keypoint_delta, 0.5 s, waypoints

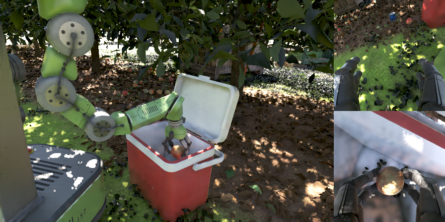R 61 519 900, 11 98 18, 89 -1 -45, 47, tips 19 -31 146, 18 32 146, -18 33 146, -18 -33 146. L -718 491 985, 57 58 59, 52 30 -80, 126, tips 18 74 147, 18 -74 147, -18 -74 147, -18 74 147. Camera 741, 1 34 94, 100 -2 0

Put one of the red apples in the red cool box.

R498602509475503438456508471t500511498i500484496m500483496r500516496 L500500500500501500500501500
